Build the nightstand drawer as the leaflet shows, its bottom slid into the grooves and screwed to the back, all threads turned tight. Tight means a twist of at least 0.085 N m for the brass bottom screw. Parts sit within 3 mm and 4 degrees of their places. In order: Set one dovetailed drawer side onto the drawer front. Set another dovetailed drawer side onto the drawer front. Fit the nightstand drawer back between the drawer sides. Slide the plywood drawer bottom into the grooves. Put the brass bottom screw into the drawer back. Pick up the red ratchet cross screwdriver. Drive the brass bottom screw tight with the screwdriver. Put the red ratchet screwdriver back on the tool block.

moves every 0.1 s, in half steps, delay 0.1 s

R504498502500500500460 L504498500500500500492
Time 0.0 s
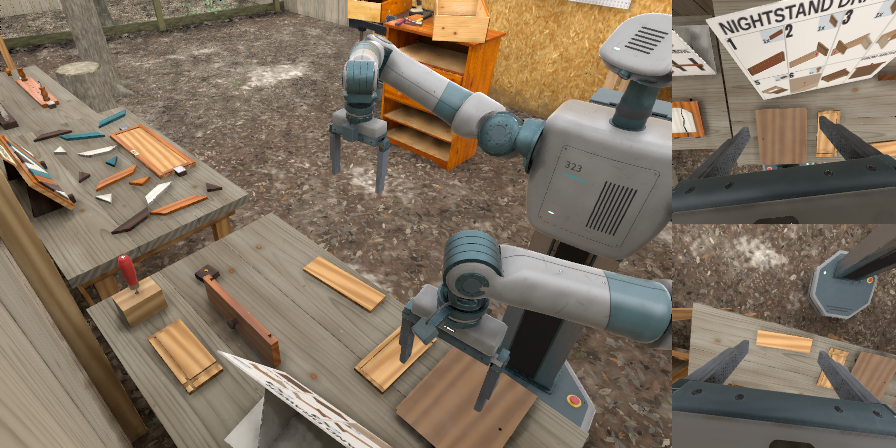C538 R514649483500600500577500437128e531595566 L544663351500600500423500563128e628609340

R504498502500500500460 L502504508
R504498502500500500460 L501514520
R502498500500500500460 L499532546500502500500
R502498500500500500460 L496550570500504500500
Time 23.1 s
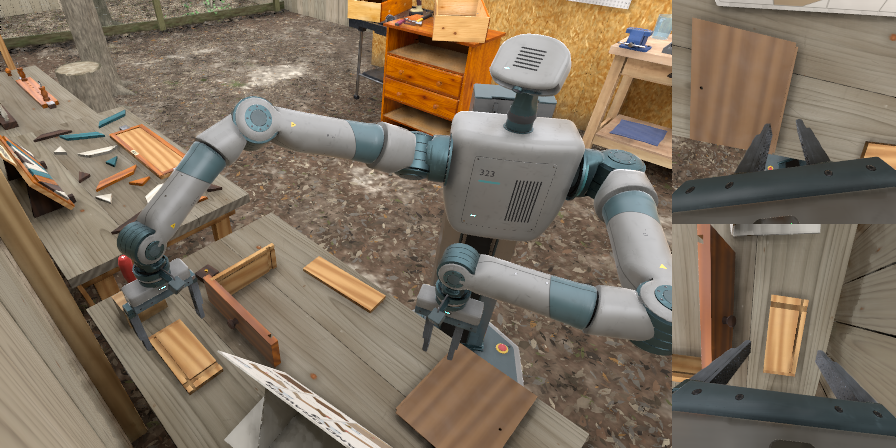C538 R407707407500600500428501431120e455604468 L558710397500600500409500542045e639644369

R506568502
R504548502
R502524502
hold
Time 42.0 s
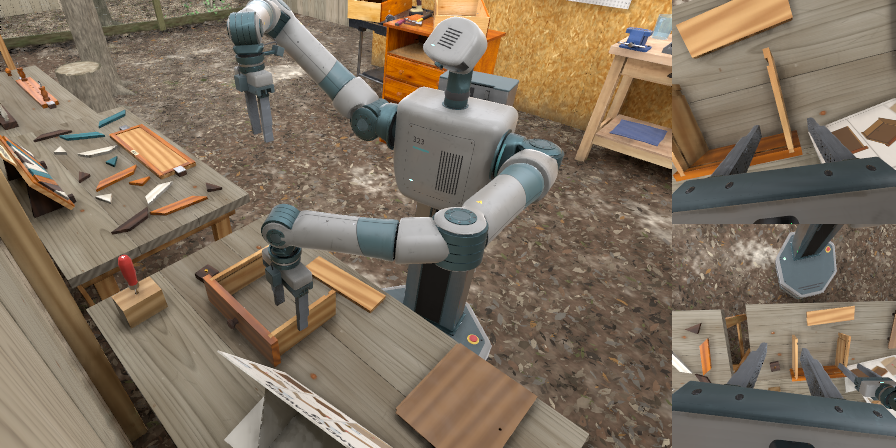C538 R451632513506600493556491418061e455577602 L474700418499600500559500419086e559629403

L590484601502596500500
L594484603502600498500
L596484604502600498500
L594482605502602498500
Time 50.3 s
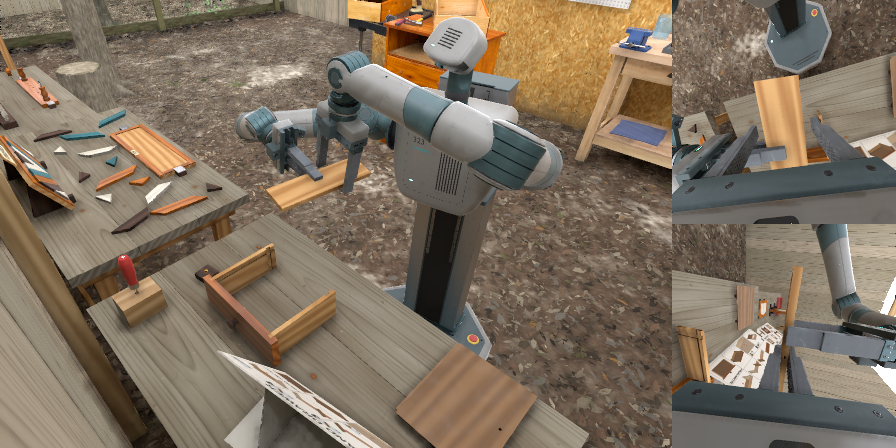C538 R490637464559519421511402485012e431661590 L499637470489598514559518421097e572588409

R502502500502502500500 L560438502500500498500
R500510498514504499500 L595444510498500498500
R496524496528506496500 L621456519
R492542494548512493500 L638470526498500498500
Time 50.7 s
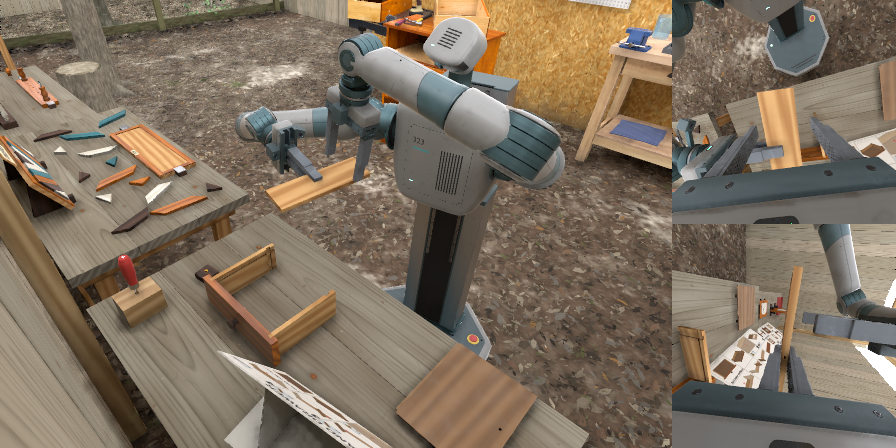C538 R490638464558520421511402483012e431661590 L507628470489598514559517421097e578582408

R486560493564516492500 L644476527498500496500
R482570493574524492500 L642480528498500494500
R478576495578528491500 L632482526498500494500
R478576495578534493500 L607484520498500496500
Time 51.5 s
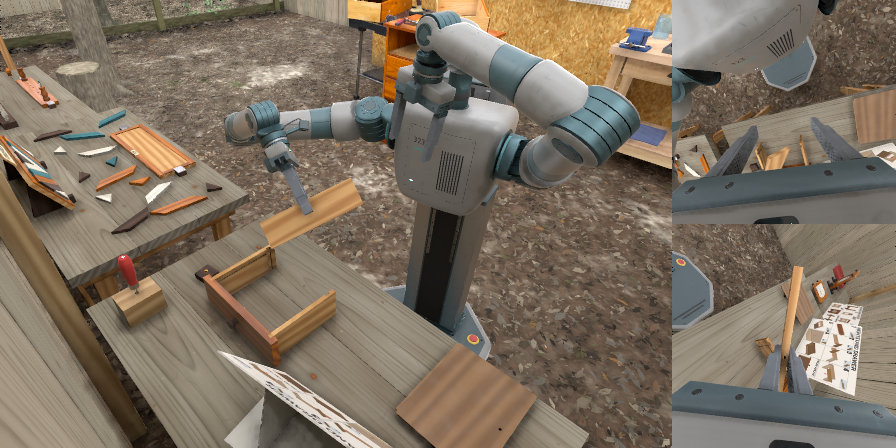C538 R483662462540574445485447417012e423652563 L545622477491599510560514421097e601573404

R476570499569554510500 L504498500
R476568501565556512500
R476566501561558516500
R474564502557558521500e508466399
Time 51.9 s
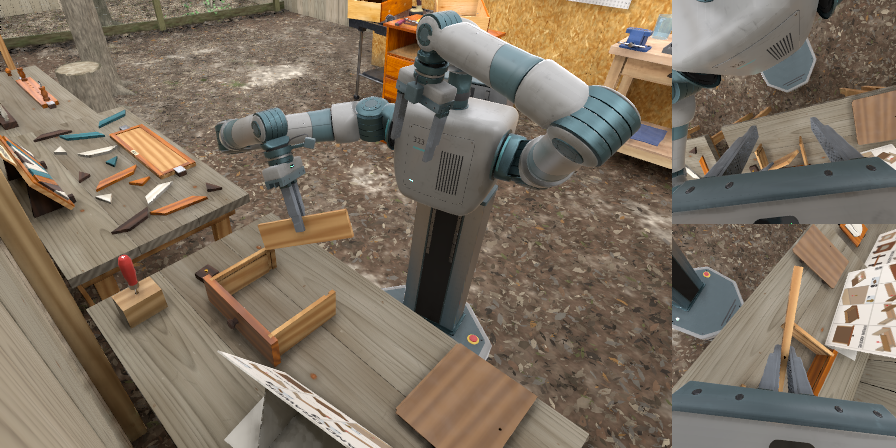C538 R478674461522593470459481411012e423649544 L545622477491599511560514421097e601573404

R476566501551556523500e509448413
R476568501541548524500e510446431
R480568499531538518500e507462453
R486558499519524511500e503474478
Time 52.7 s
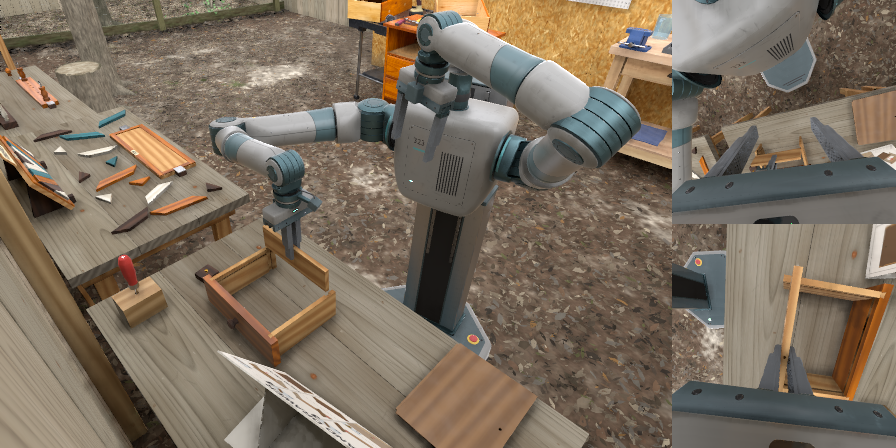C538 R472694461500600500429500430012e425640530 L545622477491599511560514421097e601573405

R504498500
hold
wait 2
R504500502500502500500
R506504502
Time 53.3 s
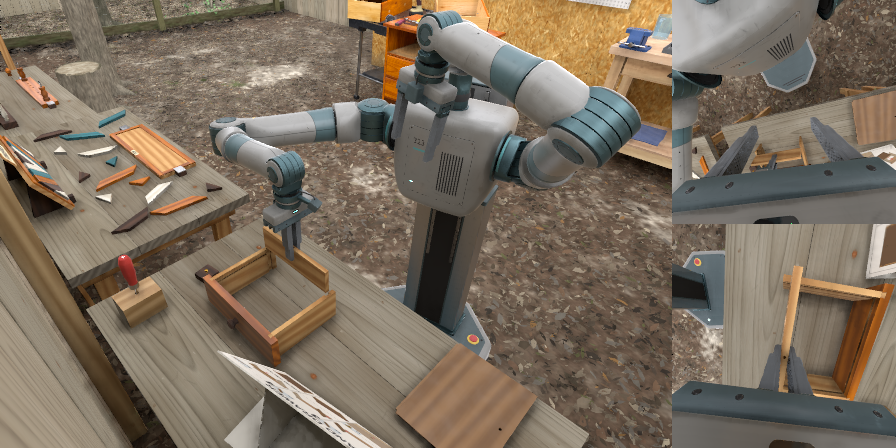C538 R472694461500600500429500430012e425640530 L545622477491599511560514421097e601573405

R506506502
R504508502
R502506500
R500504500
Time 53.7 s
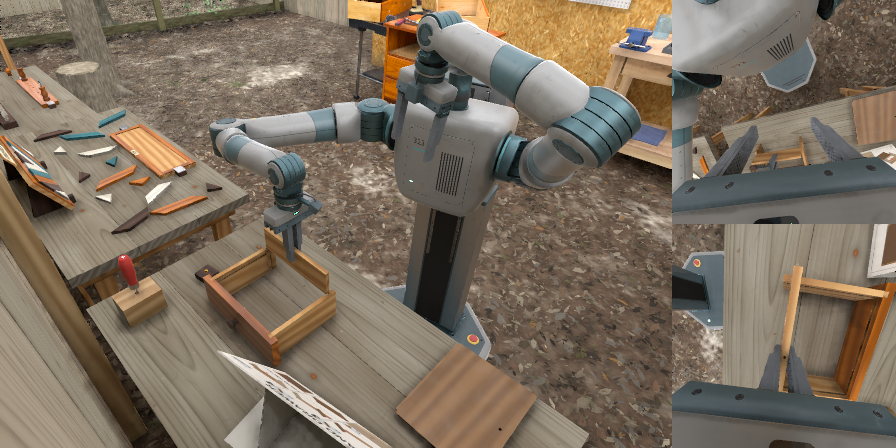C538 R472695461500600500428500431012e425641530 L545622477491599511560514421097e601573405

R500502498
R498502496
R498504496498500500500
R498504496
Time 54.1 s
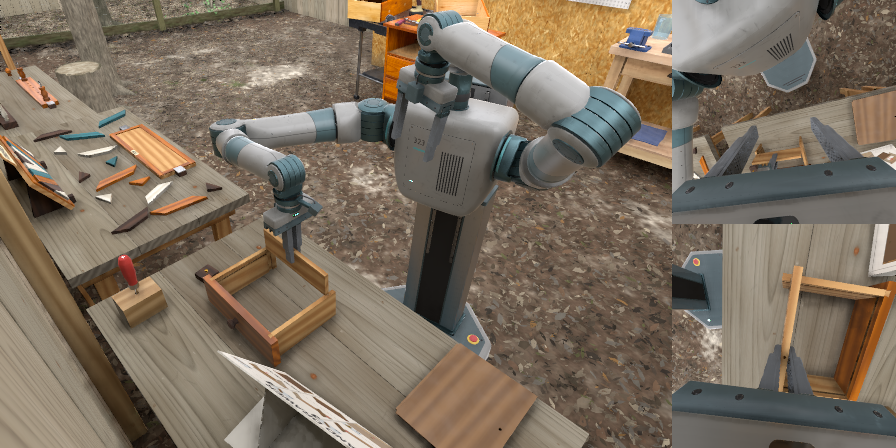C538 R472696461500600501428500430012e425641529 L545622477491599511560514421097e601573405

R500504500
R502506500
hold
hold
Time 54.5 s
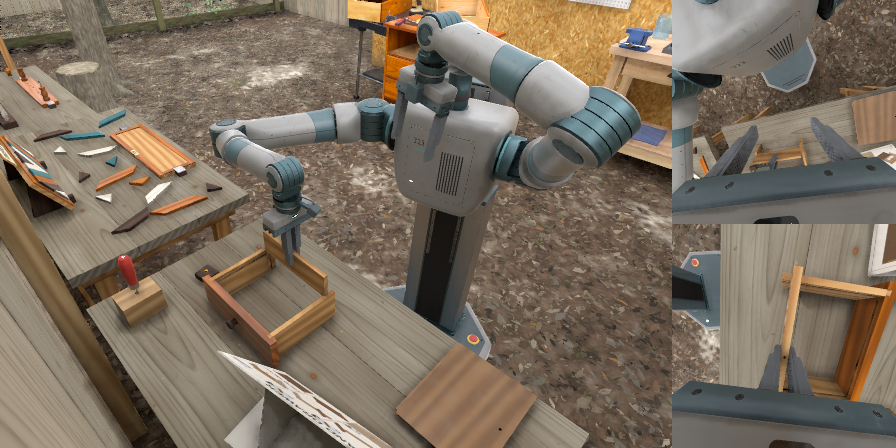C538 R471697460500600500428500431012e425642530 L545622477491599511560514421097e601573405

hold
hold
R502510502
R502524502
R502544502
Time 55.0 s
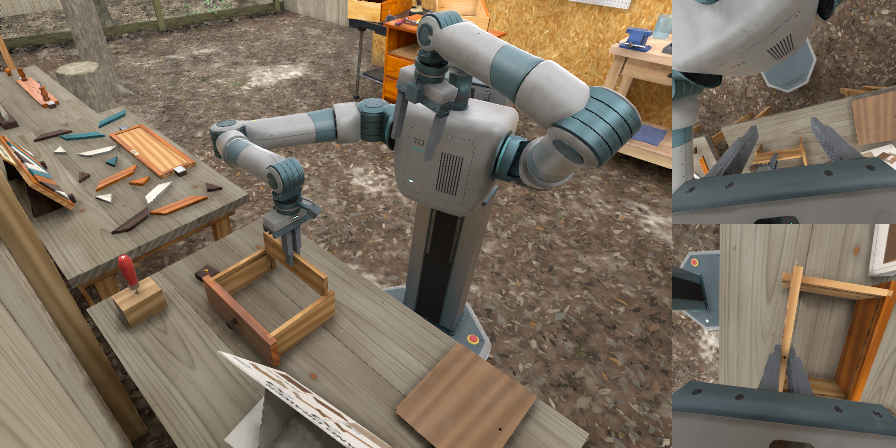C538 R471698460500600500428500431012e425642530 L545622477491599511560514421097e601573405

R504556500
R504566500
R502568500
R502564500
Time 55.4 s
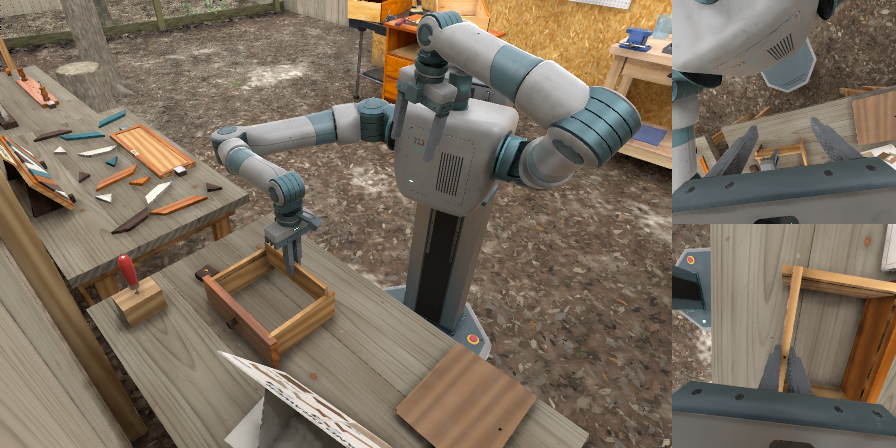C538 R472708460500600500428500431012e425647531 L545622477491599511560514421097e601573405

R502554502
R502538502
R502522500
R502508500
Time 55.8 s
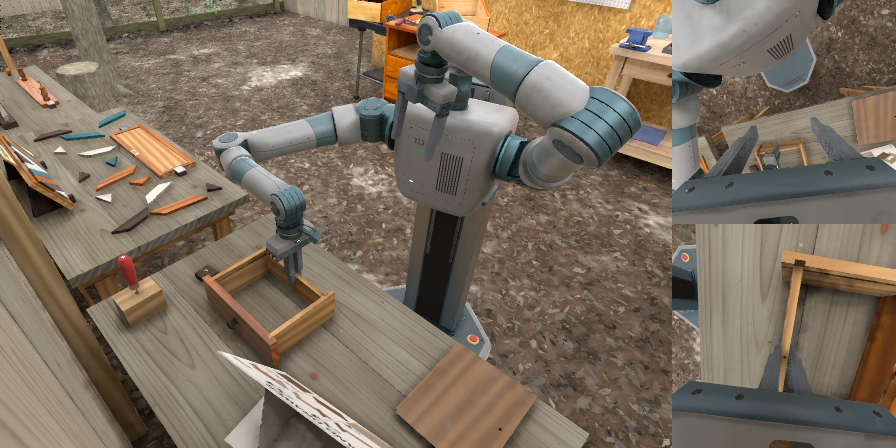C538 R471718461500600500428500431012e425653532 L545622477491599511560514421097e601573405

hold
hold
hold
R502500500500500500523
hold
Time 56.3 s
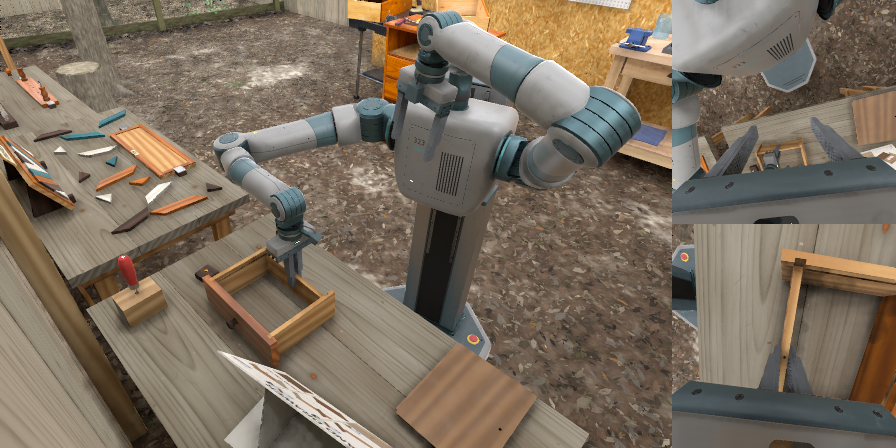C538 R471718460500600500428500431012e425654532 L545622477491599511559514421097e601573405

hold
R504498502
R504496502
R504482502
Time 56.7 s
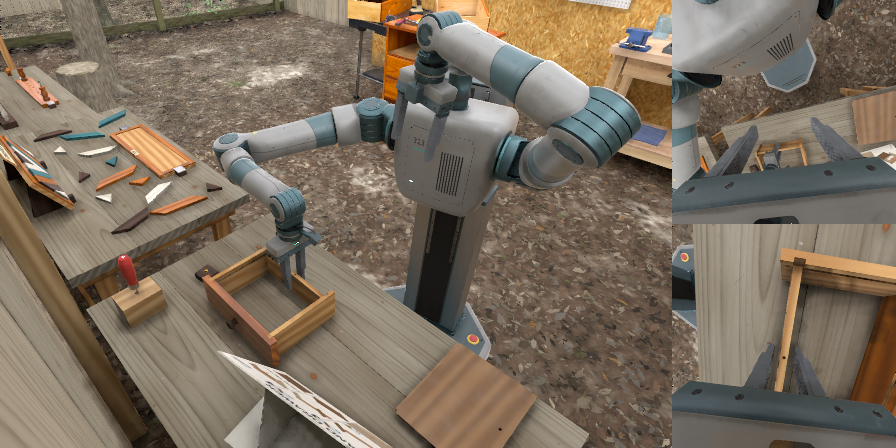C538 R471718460500600500428500431035e425654532 L545622477491599511560514421097e601573405

R502464500e498474496
R502436500
R502416500
R502416502 L504500502
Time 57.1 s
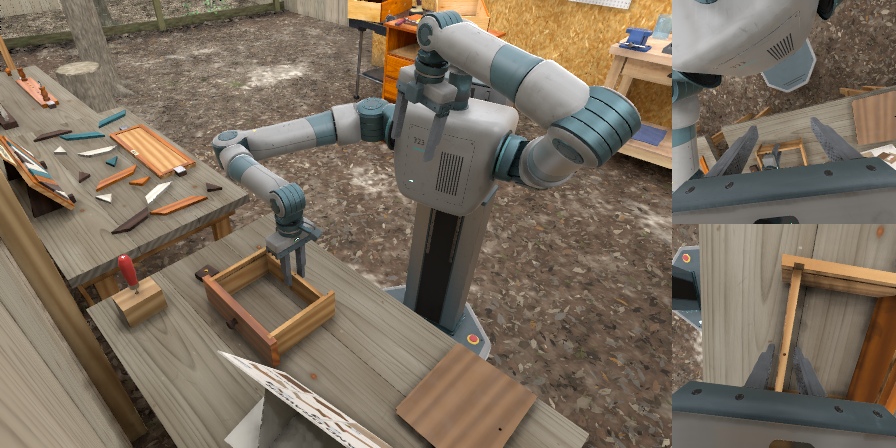C538 R471712460500600500428500431035e425648531 L545622477491599511560514421097e601573405

R502430502
R502456502
hold
hold
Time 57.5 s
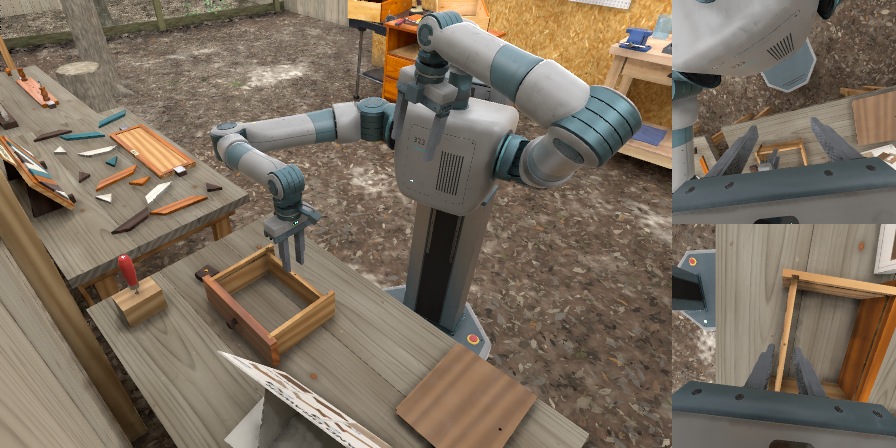C538 R471702461500600499428500431035e425644531 L545622477491599511560514421097e601573405

hold
R509494483496506496538 L513504489502490500460
R516490463490516493500 L525514476506476502460
R530480428481530487500 L545528453510454503460
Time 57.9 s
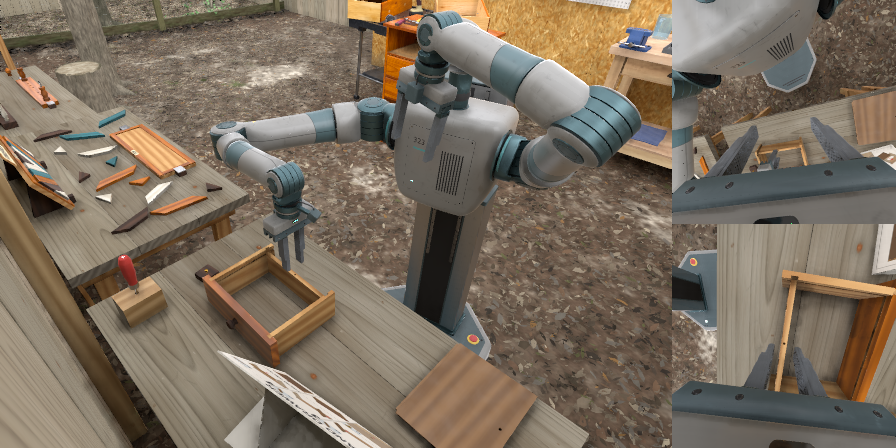C538 R471701460501600499427500431049e425644530 L545622477491599511560514421096e601573404

R540472399475542481500 L562540432516436505480
R549466375470550476500 L575548415520422507500
R552462363468554470500 L581554409524414507500
R552460359468556466500 L583556407528412504500
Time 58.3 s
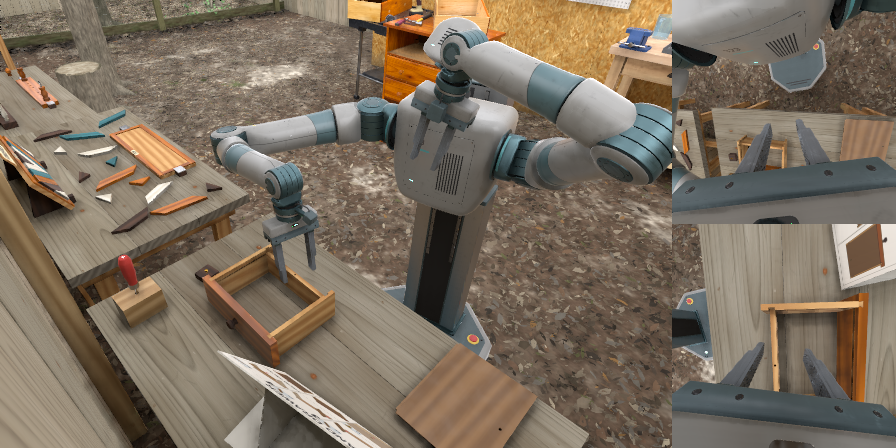C538 R478696442510598484413501451073e427646523 L555629465483597516585523452045e629582394

R550460359468556462500e519522451 L583556409530412502500
R550460361469556458500 L583556409534412502500
R550458361471554456500 L585556407536414500500
R550456361473552452500 L583556407538414500500e690618531
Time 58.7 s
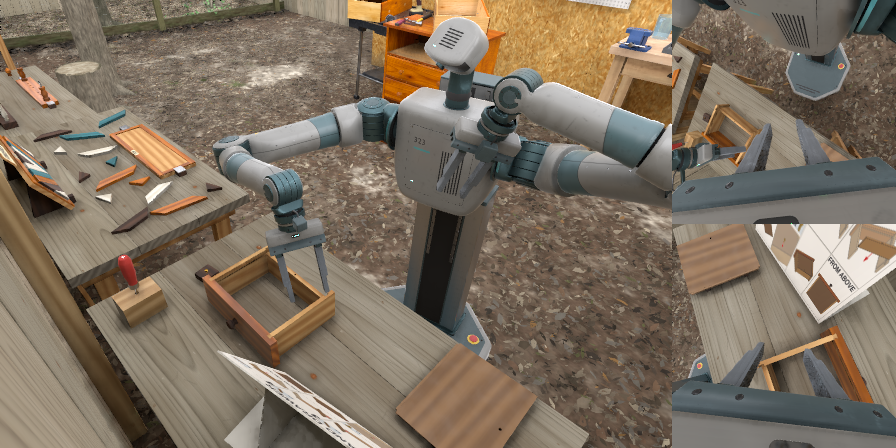C538 R486691421521591465404513477073e429649516 L567638451473594521596528498045e654594391

R550456359475550449500 L583556407540416498500e677616550
R550456359475548447500 L583554407542418495500
R548456363477546445500 L581554407546420495500
R548454363478542441500 L581554407548420493500
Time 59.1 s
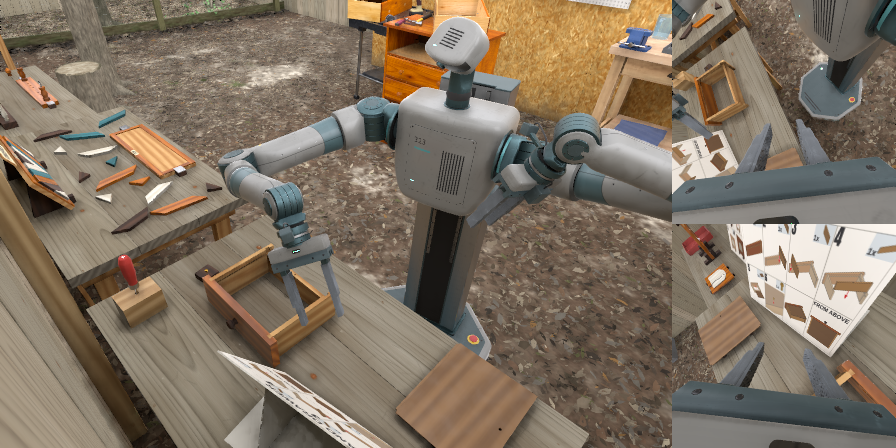C538 R494684397532578446408539502073e435655507 L581648435461588526583522551045e686614399

R546452363480540439500 L581556407550422493500
R546452363480536437500 L581554407552424491500
R546452365482534435500 L583554407554426491500
R546452365482532433500 L583554407557426489500
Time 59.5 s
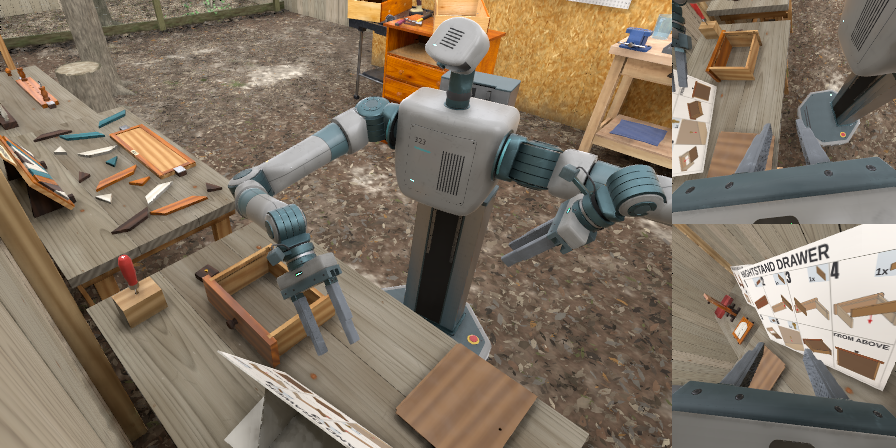C538 R504675371542555428433572517073e446667493 L597658417449580532547495588045e710634417

R544454367484528433500 L581554407559428488500
R542454371486524433500 L581554407561430486500
R539456381486520437500 L581552407561434486500e522522539
R530464404489516449500 L579550409561438486500
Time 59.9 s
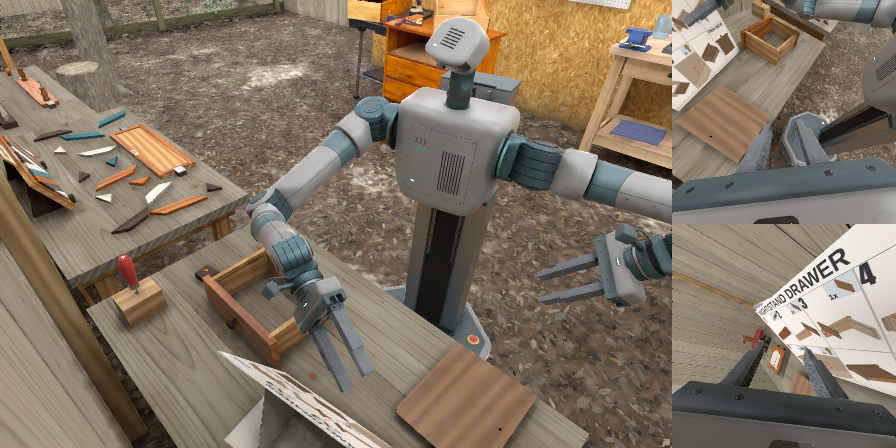C538 R511669351547535419464592519073e457673483 L609666402440572535512464593045e717639426

R522472433492512462500 L573548415559444486500
R510482463495508478500 L558538432549454489500
L541526453536466492500
L521512477520482495500
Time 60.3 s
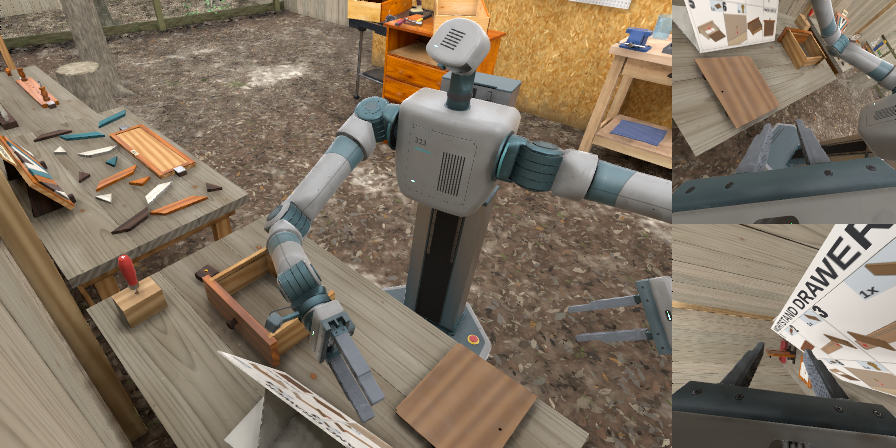C538 R515664337548519415490598516073e468677475 L622675387432563538479434572045e719641429

L510504491
hold
R500498502
hold
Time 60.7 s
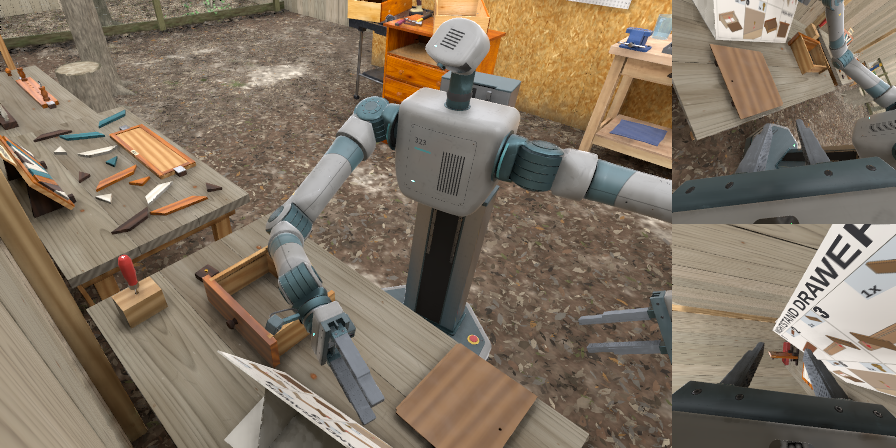C538 R515664337548518414491598516073e469678475 L625677384431561538472428564045e719640429

hold
hold
hold
R498496506 L494496504
L494496506
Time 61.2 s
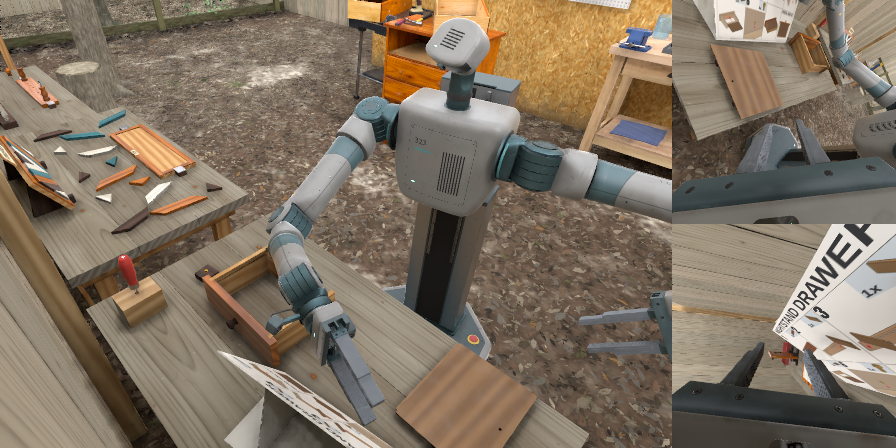C538 R515664336548518414491598516073e469678475 L625677384431561538472429564045e719640429

hold
R498496504
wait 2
B499500500
B493499501
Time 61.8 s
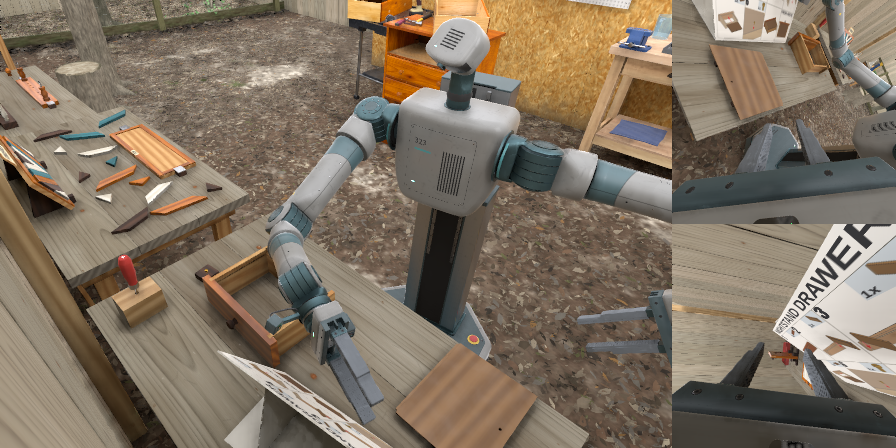C538 R515663337548518414491598516073e469678475 L624677384431561538472429564045e719640429

B482497503
B469494504
R505490512498500500500 B457492506
B447491507
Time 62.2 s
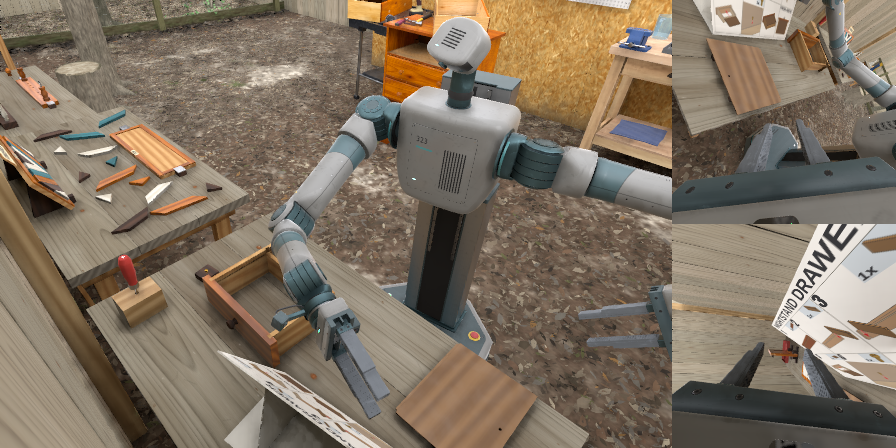C538 R520664344548518414491598516073e474678484 L629677392431561538472428564045e725640442

R500496506 B440490508
B436489509
B434488510
B435488509
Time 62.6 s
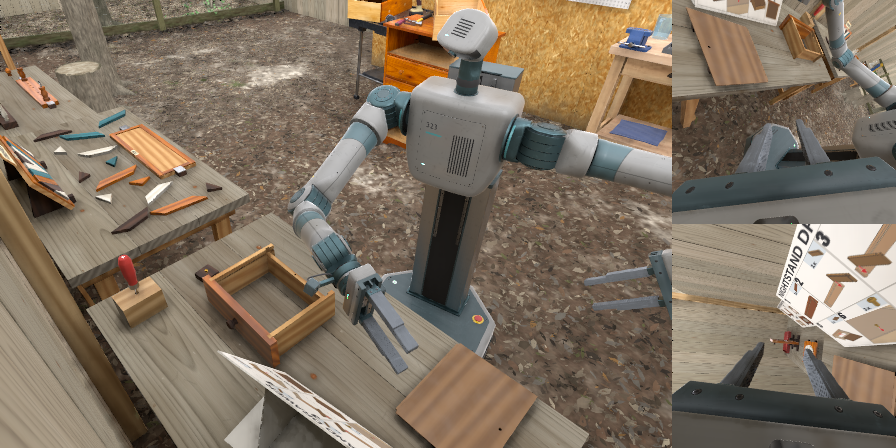C538 R534663363550518415491598515073e483678500 L642677414430561536471429564045e735640462

B439489508
B444490508
B452492507
B462494505
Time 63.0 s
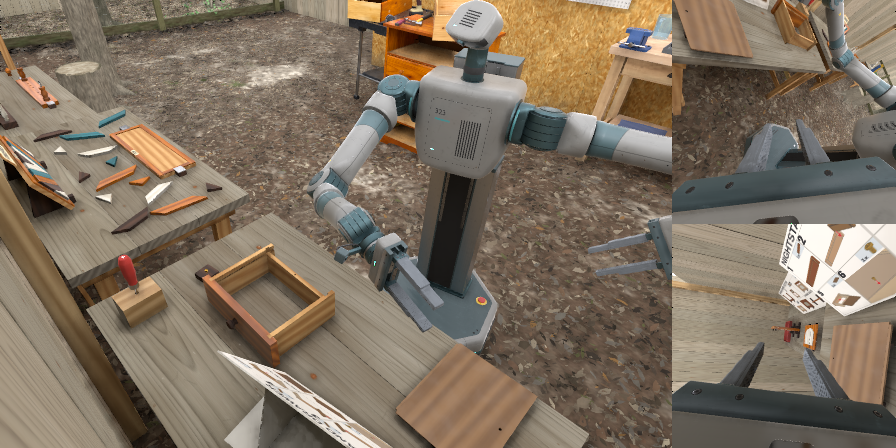C538 R550663388552518417490598515073e497678525 L657677442429561534469429563045e750640494

B475496504
B487497502
hold
hold
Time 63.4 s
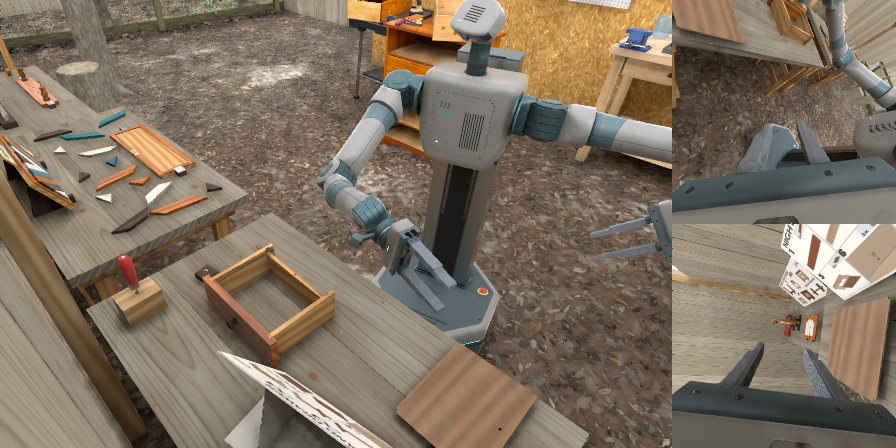C538 R556663396553518417490598515073e501678530 L662677451428561533468429562045e753640501

hold
hold
hold
hold
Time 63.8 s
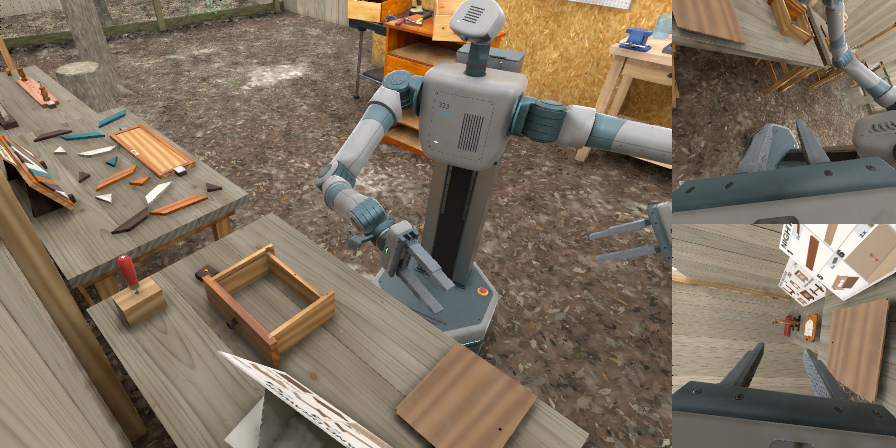C538 R555664395553518417490598515073e500678530 L661677450428561534468429562045e753640501

hold
hold
L498498502
hold
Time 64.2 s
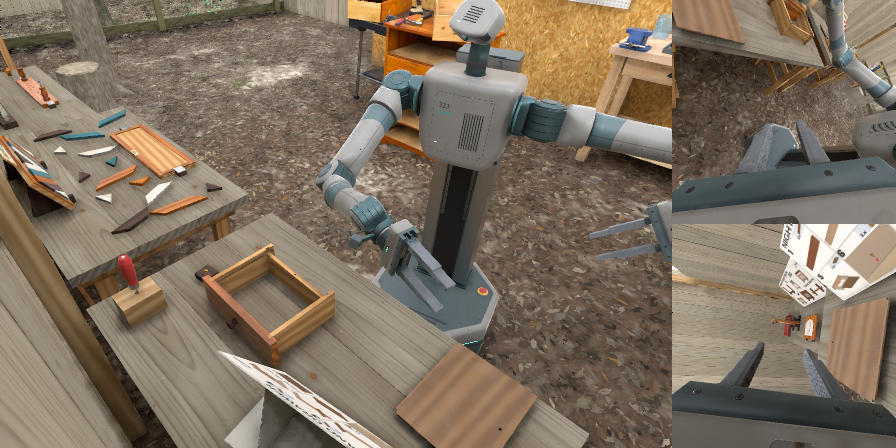C538 R555664396553518417490598515073e500678530 L661677450428561534468429562045e753640501

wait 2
R498512502
R498532502
R498564500
R498590498
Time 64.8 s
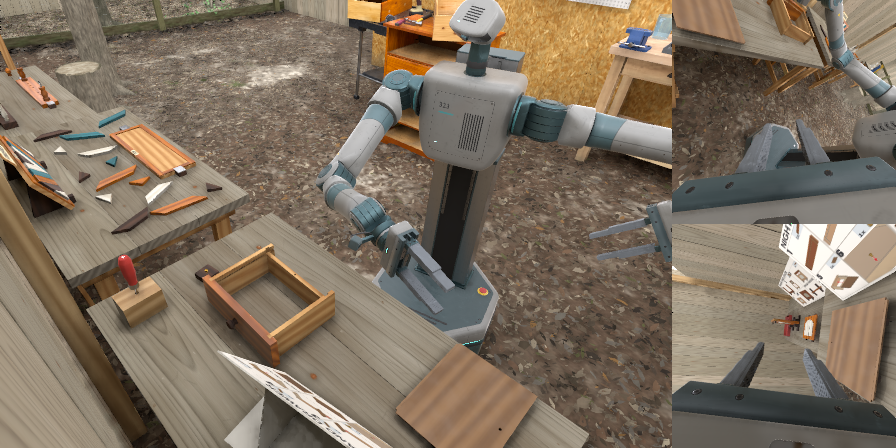C538 R555667395553518417490598515073e501680531 L661677450428561534468429562045e753640501

R496610496
R496620496
R496624496
R496626496
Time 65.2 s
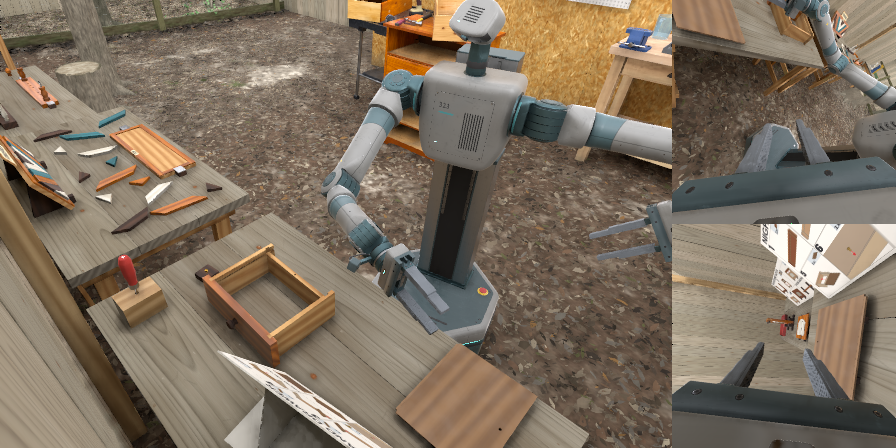C538 R555683394553518417490598515073e505688533 L661677450428561534468429562045e753640501

R496618498
R498608500
R498588502
R500568502
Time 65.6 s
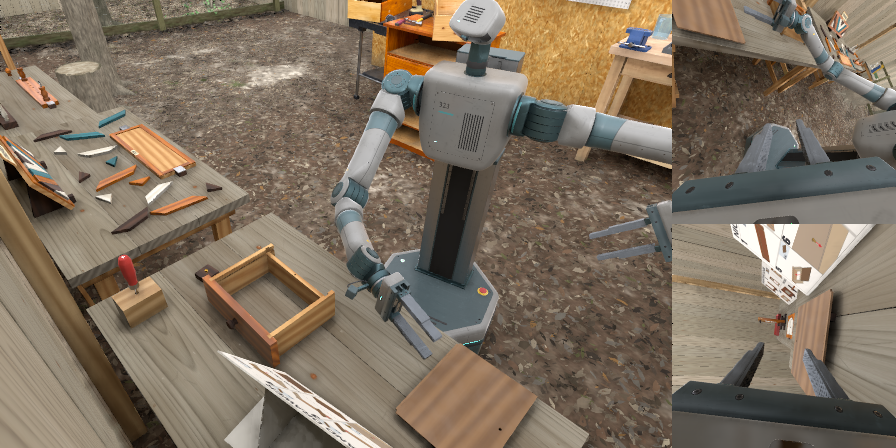C538 R554705393553517417490598515073e514698535 L661677450428561534468429562045e753640501

R498546502
R500528502
R500514502
hold
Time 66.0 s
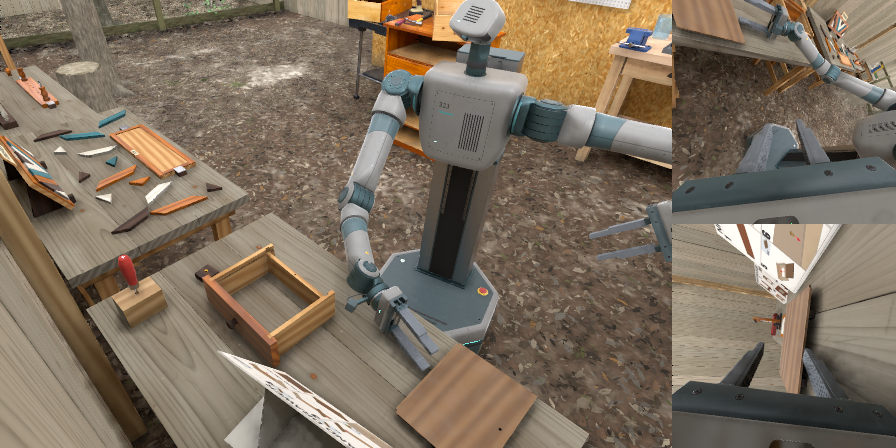C538 R554713393553517417490598515073e517700535 L661677450428561534468429562045e753640501

hold
R498496504
hold
hold
R502500498
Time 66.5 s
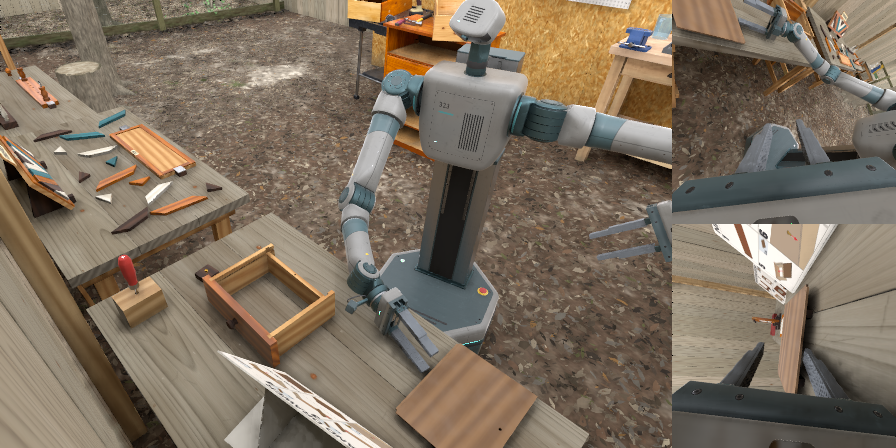C538 R554714393553518417490598515073e517700535 L661677450428561534468429562045e753640501

R506504494
R509506485
R513504481
R515500477
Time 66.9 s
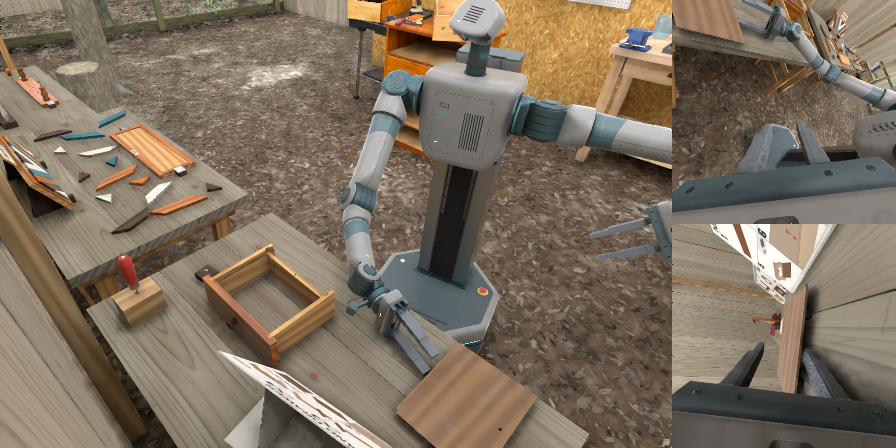C538 R555715391553518417490598515073e520699532 L661677450428561534468429562045e753640501

R517500477
R515498479
R513498483
hold
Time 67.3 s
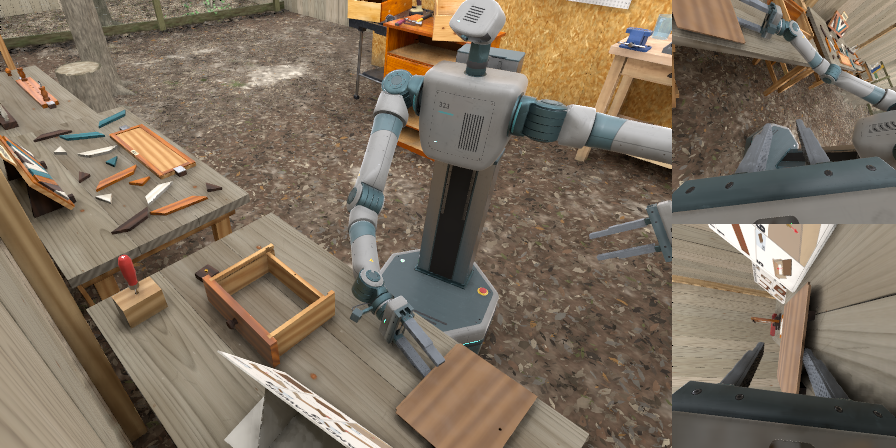C538 R558716387553517417491598515073e525695528 L661677450428561534468429562045e753640501

R504496498
hold
hold
R500496504500502500460
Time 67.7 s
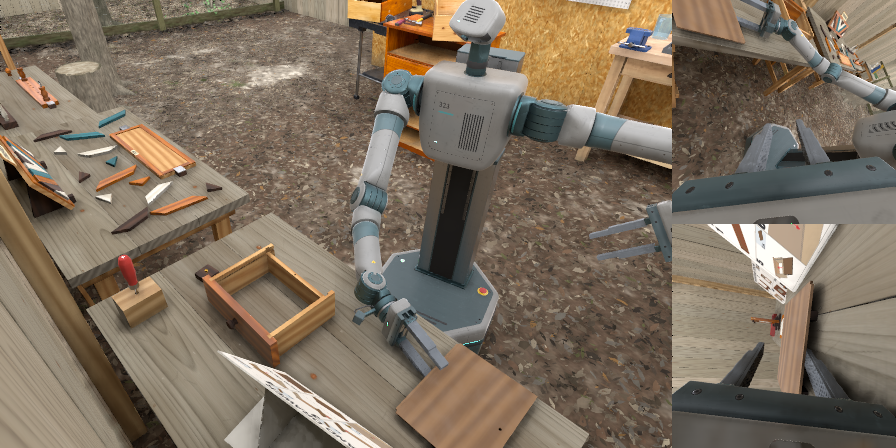C538 R558716386553518417490598515073e526695527 L661677450428561534468429562045e753640501

R500496504500502500460
R500496504500500500460
R498498504500500500467
hold
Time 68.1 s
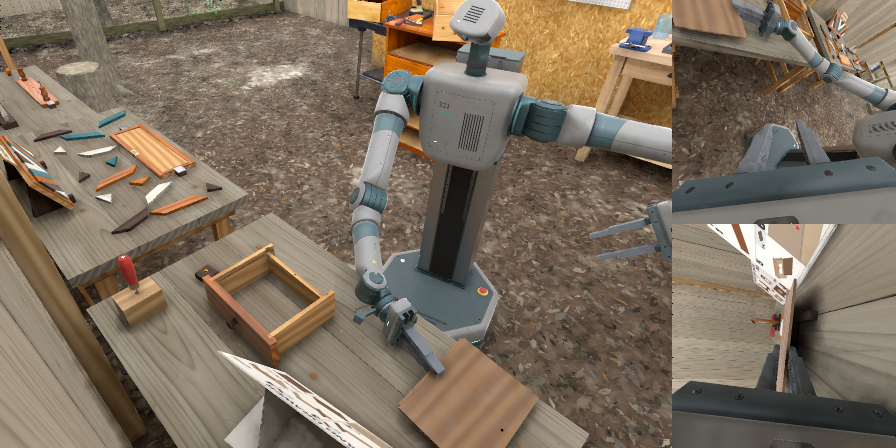C538 R558715386553518417490598515005e526695527 L661677450428561534468429562045e753640501

R500500504
hold
hold
R500488504 L492498502502500504500
R498476504 L484498503504500508500
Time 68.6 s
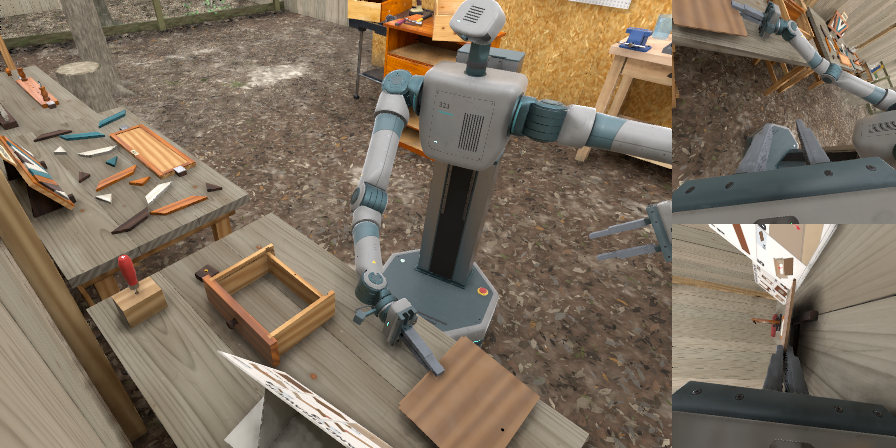C538 R558716386553517417491599514005e526695527 L661677450428561534468429562045e753640501

R497454510 L468498506507500516500
R497432520500496502500 L456496507509500523500
R495416544496494506500 L446496507512498529500
R492408571495490510500e410500543 L442494507514498531500
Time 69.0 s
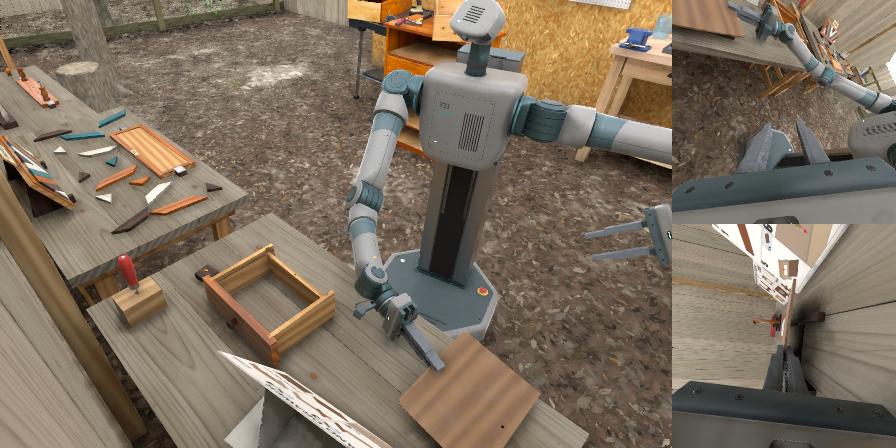C538 R558710387553519417490598516005e521694528 L657677451424554536474424560045e752640500

R490408597495486516500e395500558 L440494508516498531500
R489408615495482518500e392492563 L438494508516500533500
R487410623493480520500e394482564 L440496506514500533500
R488410627493480518500 L442496505514498533500
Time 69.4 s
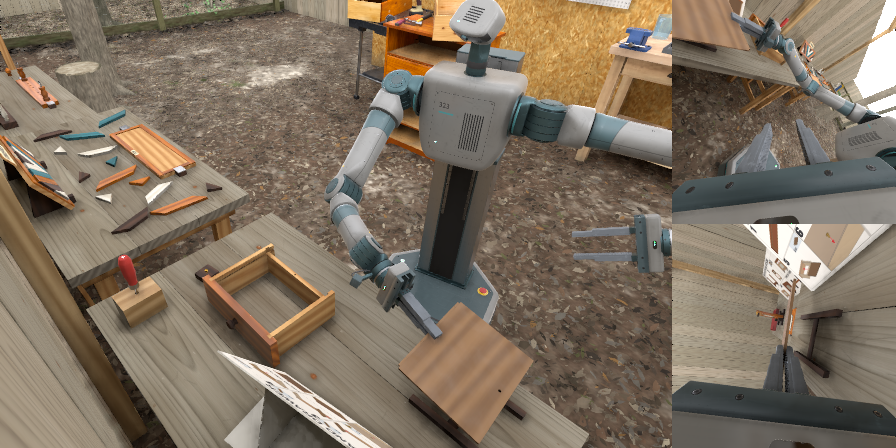C538 R556694403556523421479597513005e499693540 L646676452415533540491415552045e749640495

R488408627493480518500 L442496507514498531500
R488408627493478518500 L442494507516498531500
R487408625493478518500 L442494505516500533500
R485408625493478518500 L442494503516498533500
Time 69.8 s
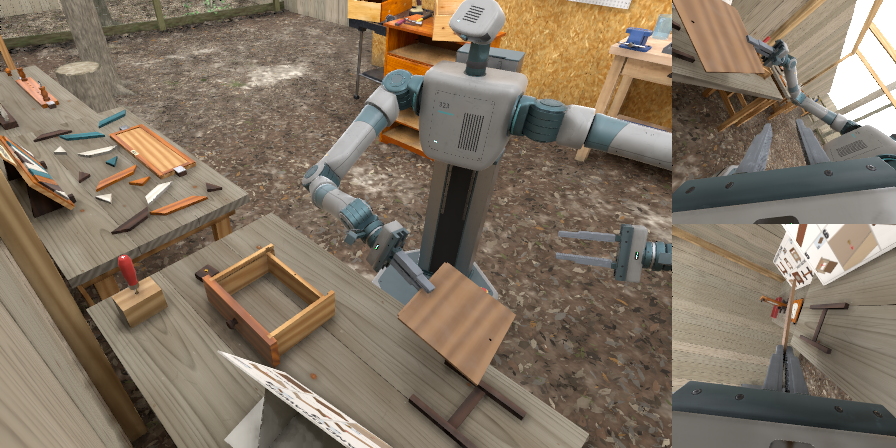C538 R554679423562527426466594506005e483686551 L636676452410513542507411544045e745641488

R485408625493478518500 L442496503514498533500
R485408625491478519500 L444496505514498533500
R485406625491478519500 L446494505514498533500
R485408625491478517500 L446496503516498531500
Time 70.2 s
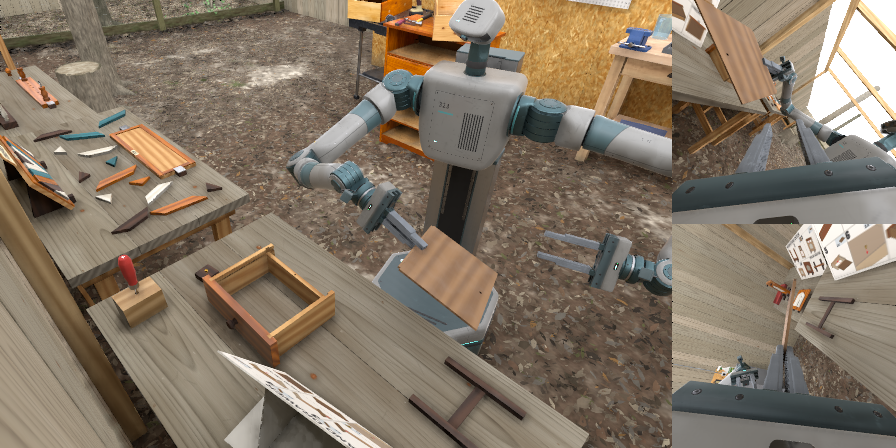C538 R552667441566531432457590499005e474680558 L627675452409494542523410537045e740642482

R486408627491478517500 L446496503516498531500
R486408627491478517500 L446496503516498531500
R485410623491478517500 L444494503514498533500e435534446
R487414613491478515500 L442490505514500531500e433536448
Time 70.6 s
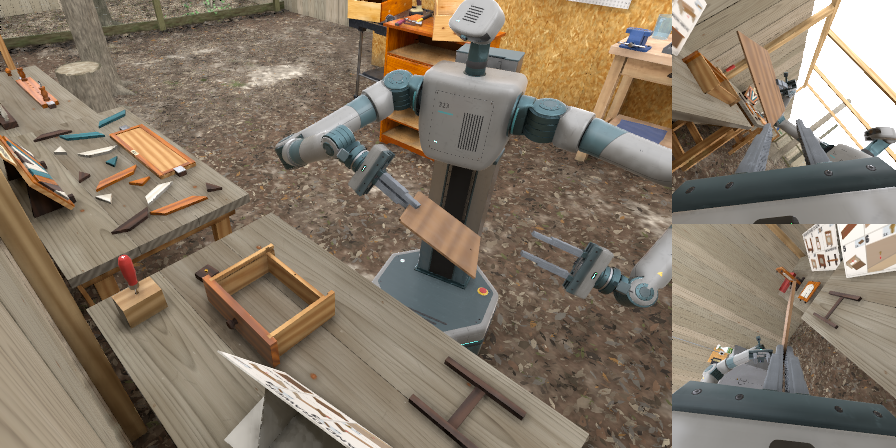C538 R549650464571536439447584489005e462668569 L617675452413471539541413528045e729648472

R490430593493482510500 L435482514512500527500e437530454
R492450569494486506500 L425472523509500521500e444526461
R496468540 L412458535e452510467
L402448542
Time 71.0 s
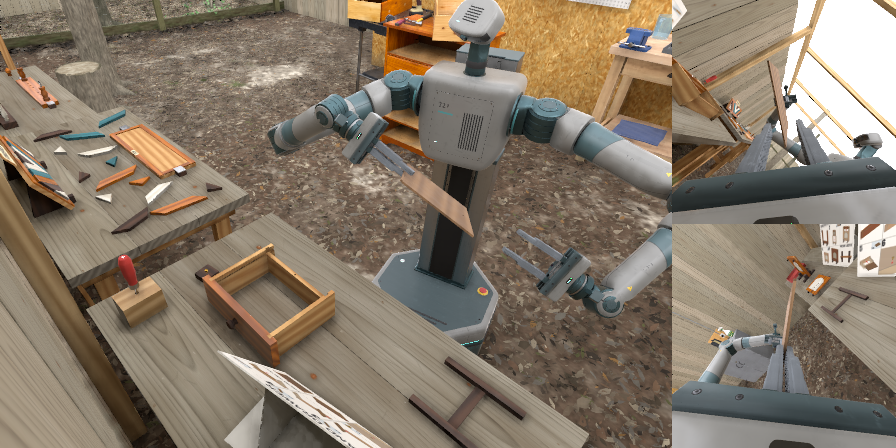C538 R547640478573539445443580481005e459662573 L608673454418457537554419523045e721652466

R498492508 L403444546502500502500
L410446543
L422454539
L434458534
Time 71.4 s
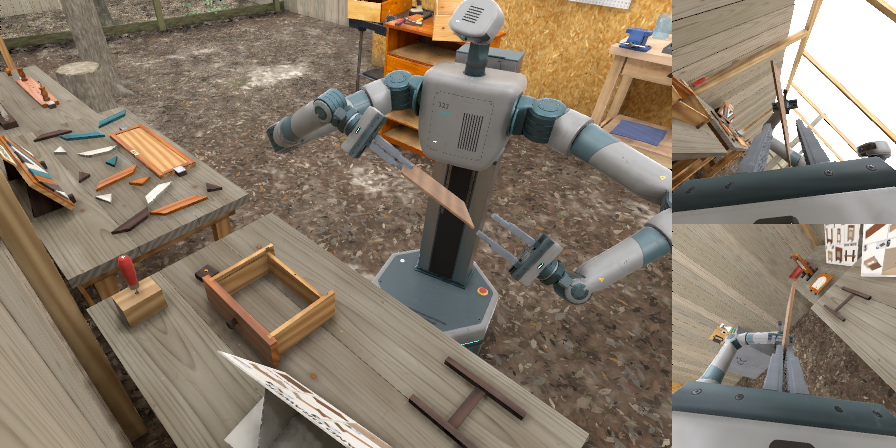C538 R547639480574539446443580480005e458662574 L592664460419453536556420522045e715652462

L450470527
L465478520
L481488511
L492492506
